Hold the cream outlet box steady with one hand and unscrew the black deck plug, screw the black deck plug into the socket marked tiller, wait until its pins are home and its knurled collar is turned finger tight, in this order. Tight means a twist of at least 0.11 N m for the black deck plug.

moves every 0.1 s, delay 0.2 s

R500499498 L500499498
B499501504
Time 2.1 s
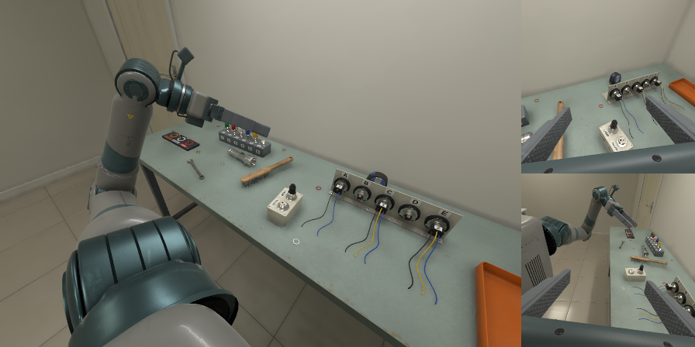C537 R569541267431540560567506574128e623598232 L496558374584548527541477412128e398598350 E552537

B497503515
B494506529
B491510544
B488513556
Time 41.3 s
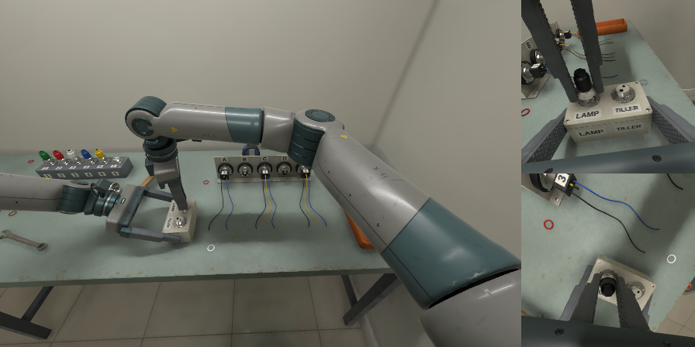C542 R444622345500600500551500414027e528562339 L444632338588547509510500401120e353540281 E495541

R501499499500429500500
R501499499500429500500
R501499499500429500500
R501499499500429500500
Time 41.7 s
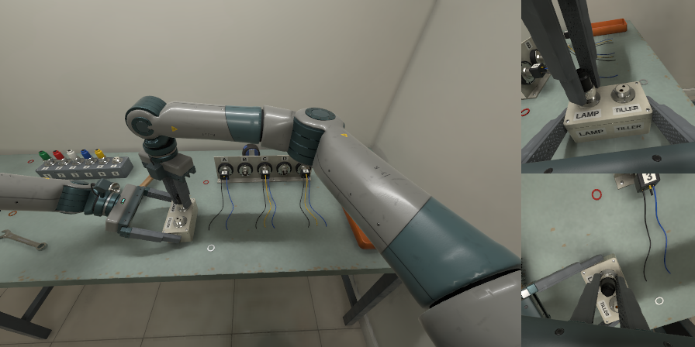C542 R444622345500600500597500477027e528561339 L444632338588547509510500401120e353540281 E495541

R501499499500428500500
R501499499500428500500
R502499499500428500500
R502499499500429500500
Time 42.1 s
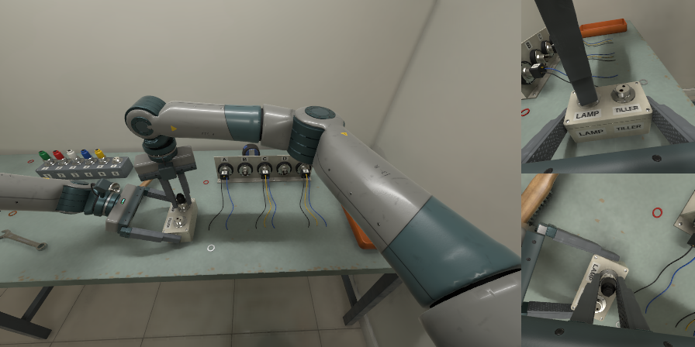C542 R444622345500600500577500564027e528560339 L444632338588547509510500401120e353540281 E495541

R502499499500429501500
R502499499500429500500
R502499499500429500500
R502499499500429500500
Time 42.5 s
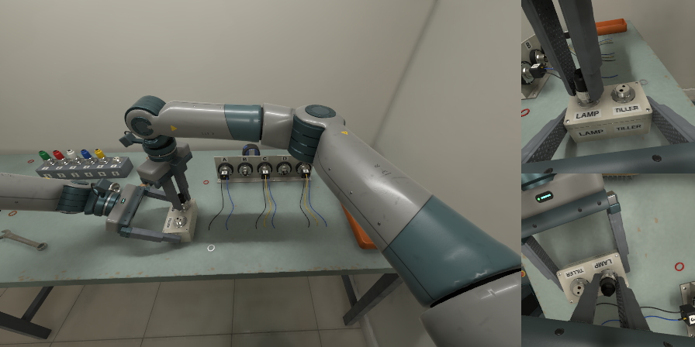C542 R444622345500600500516500599027e529560339 L444632338588547509510500401120e353540281 E495541

R502499499500429500500
R502499499500428500500
R501499499500428500500
R501499500500429500500
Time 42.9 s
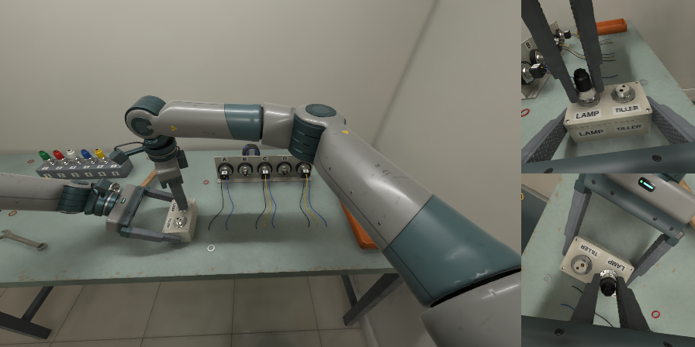C542 R444622345500600500438500578027e529559339 L444632338588547509510500400120e353540281 E495541

R501499500500429500500
R501499500500433500500
R501499500500451500500
hold
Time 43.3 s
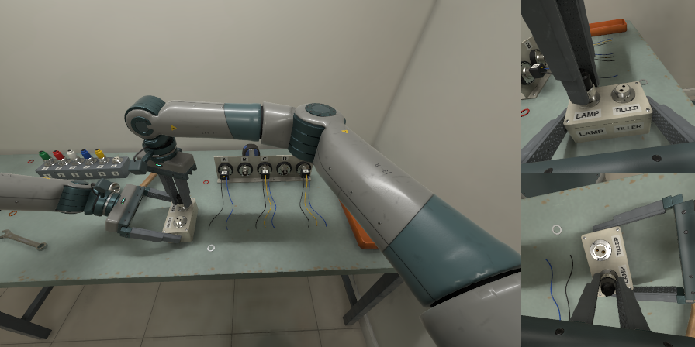C542 R444622345500600500400500500027e528559339 L444632338588547509510500401120e353540281 E495541

hold
hold
hold
hold
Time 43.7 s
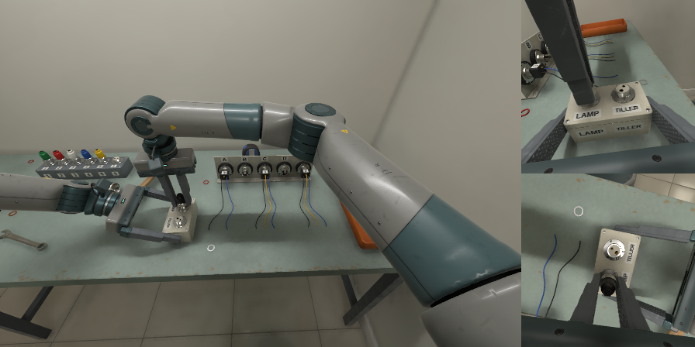C542 R444622345500600499401500485027e528559339 L444632338588547509510500401120e353540281 E495541

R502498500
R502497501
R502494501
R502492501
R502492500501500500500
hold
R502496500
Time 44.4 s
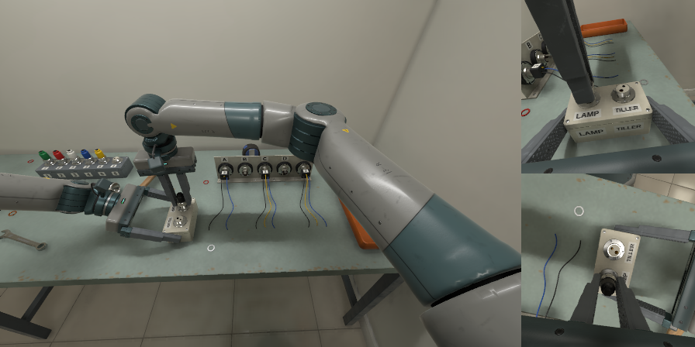C542 R439614350500600499401500489027e523552341 L439626343588547506507500400120e345534289 E495541

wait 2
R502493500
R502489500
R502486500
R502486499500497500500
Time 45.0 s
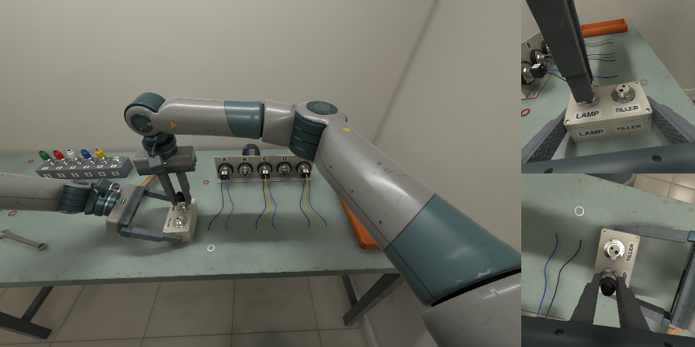C542 R444619345500600500401500485027e529557339 L445632338588547509510500401120e353540281 E495541

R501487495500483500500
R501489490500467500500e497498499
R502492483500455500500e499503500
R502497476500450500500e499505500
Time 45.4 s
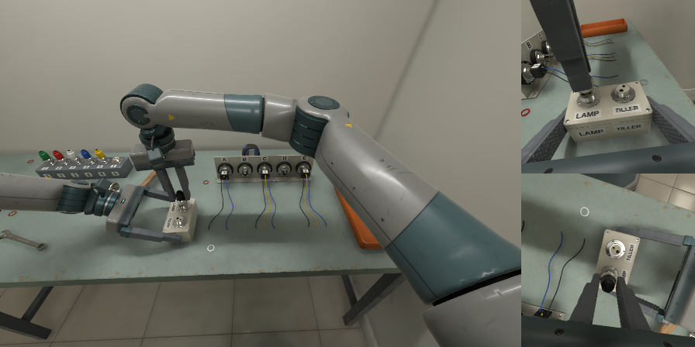C542 R444615344500600500405500470021e529555339 L444632338588547509510500401120e353540281 E495541

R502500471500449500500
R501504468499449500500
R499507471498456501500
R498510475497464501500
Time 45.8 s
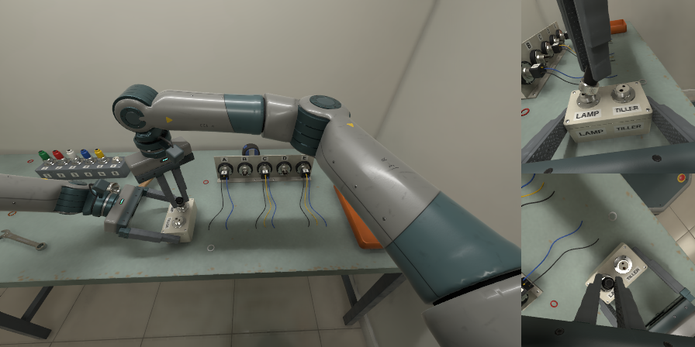C542 R440608342501600503433503426022e524549341 L438626342588546506506500400120e345534288 E495541

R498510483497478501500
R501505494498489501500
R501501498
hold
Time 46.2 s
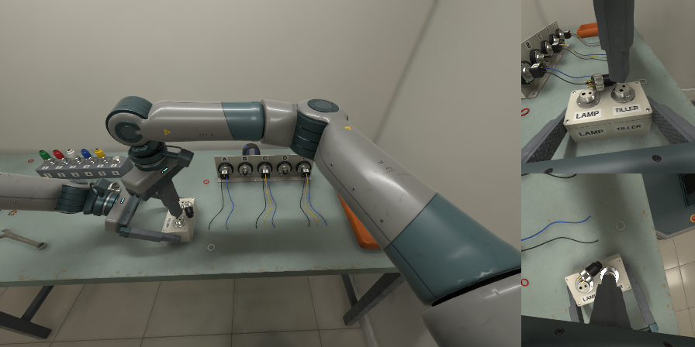C542 R439611336500600501460501408000e523551341 L439626343588547506507500400120e345534289 E495541

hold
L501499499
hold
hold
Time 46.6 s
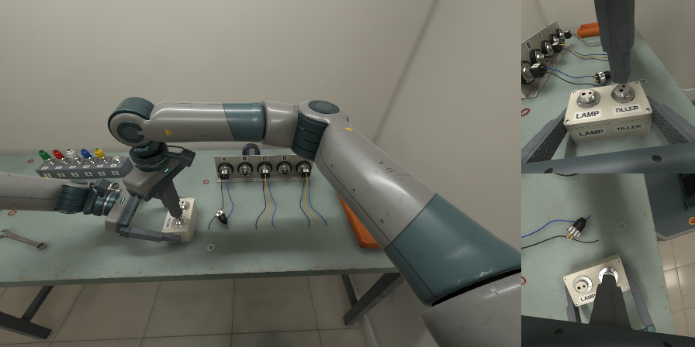C542 R439611336500600500460500408000e524552341 L439626343588547506507500400120e345534289 E495541

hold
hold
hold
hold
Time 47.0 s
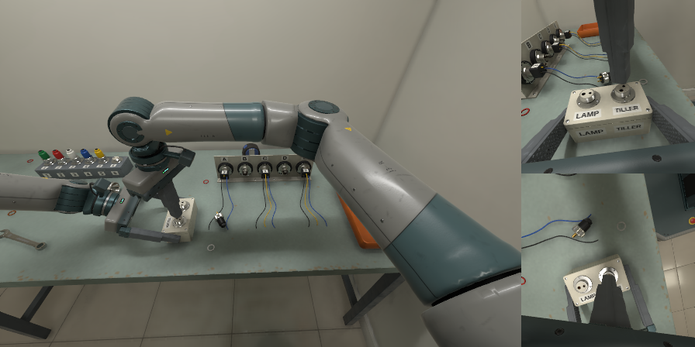C542 R439611336500600500460500408000e524552341 L439626342588547506507500400120e345534288 E495541

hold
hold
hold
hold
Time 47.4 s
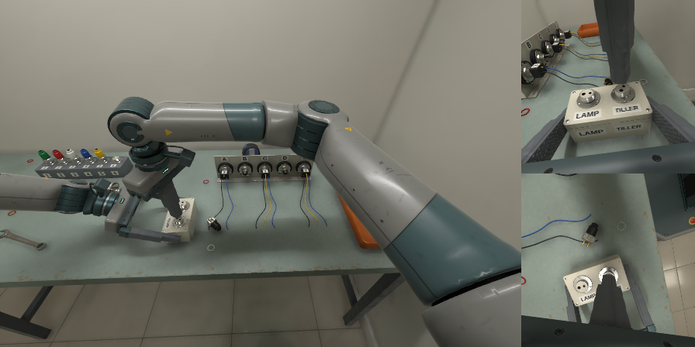C542 R439611336500600500460500408000e524552341 L439626342588547506507500400120e345534288 E495541

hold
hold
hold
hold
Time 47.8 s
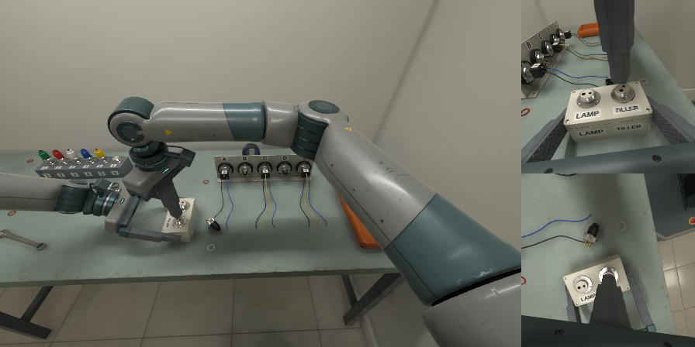C542 R439611336500600500460500408000e524552341 L439626342588547506507500400120e345534288 E495541

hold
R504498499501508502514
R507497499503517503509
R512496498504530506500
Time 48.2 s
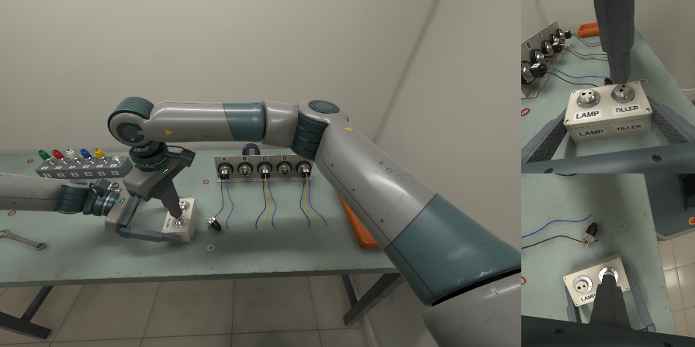C542 R439611336500600500459500409006e524552341 L439626342588547506507500400120e345534288 E495541

R516496498504540508506
R518496498503546511500
R519496498502548512506
R520496497501549513500
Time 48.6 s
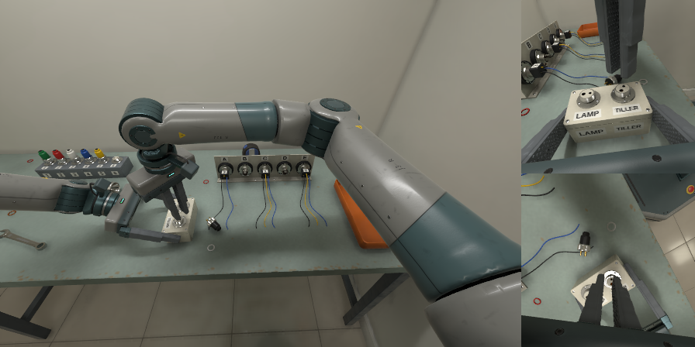C542 R444610336493600507426499433014e532551343 L439626342588547506507500400120e345534288 E495541

R520497497500549514506
R521498497499549515500e532515504 Le501501502
R520499498498548517505
R520500498496548518500
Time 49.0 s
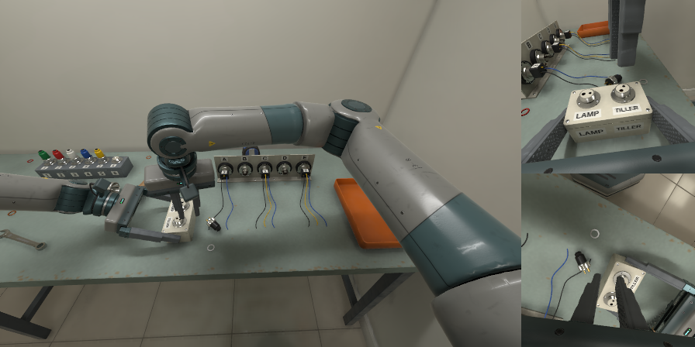C542 R450609335483597515403486482026e543554344 L439626342588547506507500400120e345534288 E495541

R520500498495547519506
R519501498494547519500
R519501498493546520506
R518503498492545521500
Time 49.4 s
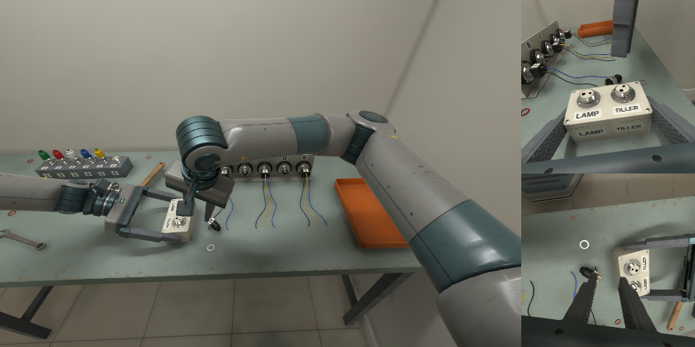C542 R456609334473593524413466536037e553561345 L439626342588547506507500400120e345534288 E495541

R517504498491544522503
R515504499489544523500
R514505499488543524500
R513506499487543525500
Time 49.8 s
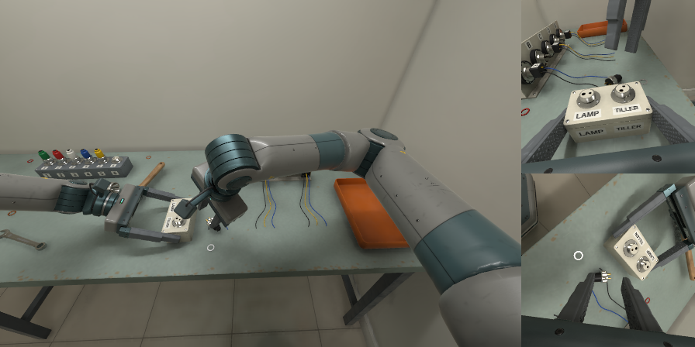C542 R461611334464588531453454576046e562572343 L438626342588547506507500400120e345534288 E495541

R512507500487542526500e517555483
R510507500486541527500e516558480
R508509501485539528500
R505510501484538529500
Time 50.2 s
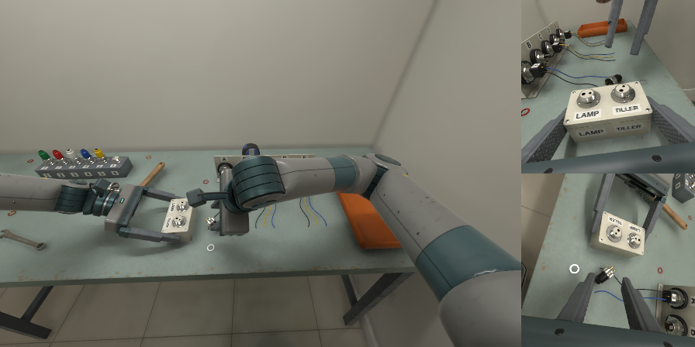C542 R465613334456581539509461592046e568589338 L438626342588547506507500400120e345534288 E495541

R503510501483536529500
R502509501485531525500
R501507501488524520500
R501505500493515512500
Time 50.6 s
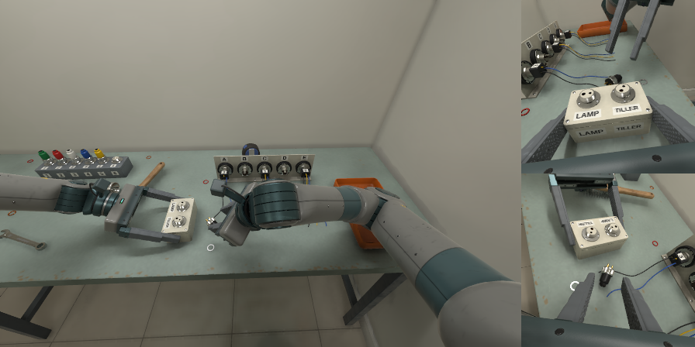C542 R466616335448573545555488583046e571608329 L438626342588547506507500400120e345534288 E495541

R502500501500500500500
hold
R503498502500500500500
hold
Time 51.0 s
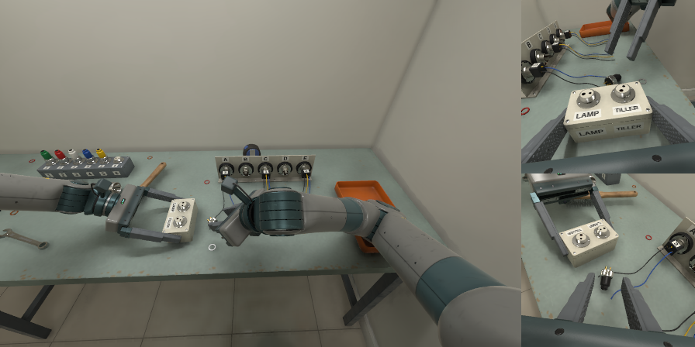C542 R473622332445571545558493581046e579618328 L445632339588547509510500401120e354540282 E495541

hold
R501500501
Re501495503
Re503490505
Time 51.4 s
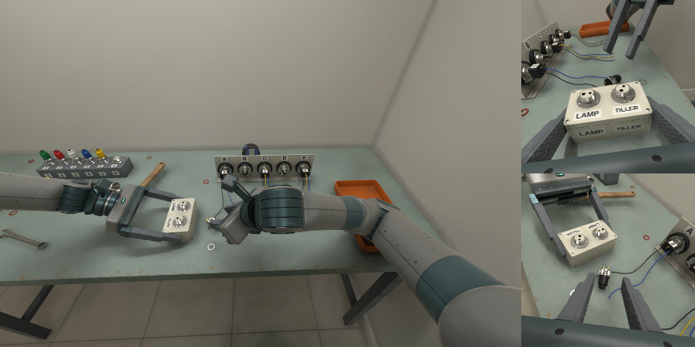C541 R467615337447570547561493579046e572611328 L439626343588547506507500400120e346534290 E495541

Re505486507
hold
hold
hold
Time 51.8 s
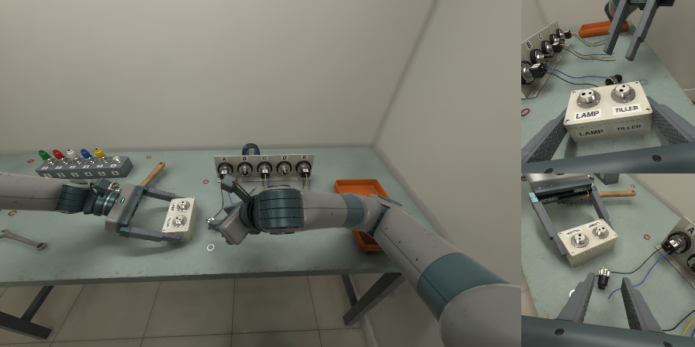C542 R467616337447571547561493579046e573607329 L439626343588547506507500400120e345534289 E495541

R501499498
R501499499
Re504491504
Re509477511
